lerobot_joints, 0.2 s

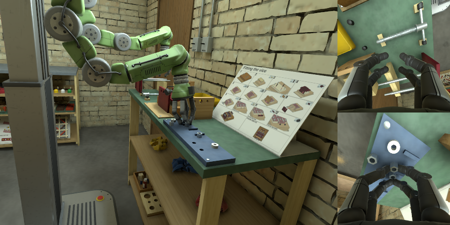R joints 4 -18 40 88 123 126 97, 458 -278 888, 13 -23 -97, 86 52 0, 12, tips 18 -13 146, 18 15 146, -18 4 145, -18 -8 146. L joints 14 8 63 40 57 -144 23, 559 315 998, 0 0 -100, -94 34 0, 24, tips 18 20 147, 18 -20 147, -18 -20 147, -18 20 146. Torso joints 777. Base. Camera 92 -975 1153, 37 88 -29, 93 -36 8
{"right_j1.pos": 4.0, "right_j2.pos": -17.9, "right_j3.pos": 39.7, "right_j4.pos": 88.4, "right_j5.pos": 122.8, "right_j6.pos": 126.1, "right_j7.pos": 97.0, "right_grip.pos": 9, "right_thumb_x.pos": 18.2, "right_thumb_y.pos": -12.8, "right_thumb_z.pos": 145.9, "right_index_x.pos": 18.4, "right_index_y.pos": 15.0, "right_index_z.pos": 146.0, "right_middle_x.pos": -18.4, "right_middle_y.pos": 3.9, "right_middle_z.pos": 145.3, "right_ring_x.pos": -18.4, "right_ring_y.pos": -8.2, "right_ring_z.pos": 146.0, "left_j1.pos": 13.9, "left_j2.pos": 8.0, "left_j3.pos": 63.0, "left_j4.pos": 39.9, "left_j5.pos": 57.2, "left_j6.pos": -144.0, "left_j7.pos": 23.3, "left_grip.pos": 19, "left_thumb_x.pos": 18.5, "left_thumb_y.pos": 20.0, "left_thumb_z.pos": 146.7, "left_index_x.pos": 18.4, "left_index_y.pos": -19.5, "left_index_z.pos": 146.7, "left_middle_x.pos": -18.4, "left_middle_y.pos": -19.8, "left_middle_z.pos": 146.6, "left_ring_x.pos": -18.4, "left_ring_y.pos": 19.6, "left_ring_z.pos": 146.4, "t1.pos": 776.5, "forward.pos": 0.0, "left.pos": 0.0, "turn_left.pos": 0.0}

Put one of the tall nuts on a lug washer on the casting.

{"right_j1.pos": 3.5, "right_j2.pos": -19.0, "right_j3.pos": 42.6, "right_j4.pos": 88.9, "right_j5.pos": 120.7, "right_j6.pos": 130.1, "right_j7.pos": 93.6, "right_grip.pos": 0, "right_thumb_x.pos": 18.2, "right_thumb_y.pos": -2.3, "right_thumb_z.pos": 141.6, "right_index_x.pos": 18.4, "right_index_y.pos": -1.3, "right_index_z.pos": 139.3, "right_middle_x.pos": -18.4, "right_middle_y.pos": -8.8, "right_middle_z.pos": 138.4, "right_ring_x.pos": -18.4, "right_ring_y.pos": 7.7, "right_ring_z.pos": 138.7, "left_j1.pos": 14.0, "left_j2.pos": 7.9, "left_j3.pos": 63.0, "left_j4.pos": 39.9, "left_j5.pos": 57.3, "left_j6.pos": -144.1, "left_j7.pos": 23.3, "left_grip.pos": 19, "left_thumb_x.pos": 18.5, "left_thumb_y.pos": 19.9, "left_thumb_z.pos": 146.7, "left_index_x.pos": 18.4, "left_index_y.pos": -19.9, "left_index_z.pos": 146.8, "left_middle_x.pos": -18.4, "left_middle_y.pos": -19.6, "left_middle_z.pos": 146.8, "left_ring_x.pos": -18.4, "left_ring_y.pos": 19.6, "left_ring_z.pos": 146.8, "t1.pos": 776.4, "forward.pos": -0.2, "left.pos": -0.1, "turn_left.pos": 0.0}
